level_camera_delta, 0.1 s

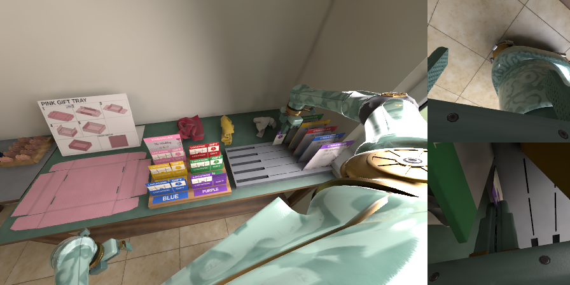R 365 519 546, 0 100 0, 18 0 -98, 0. L -383 699 36, 0 100 0, 85 0 53, 110. Base. Head -32 48. Camera 1435, 0 74 67, 100 0 0

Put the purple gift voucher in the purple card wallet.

R499474499500500500500 L500500500 B500500500
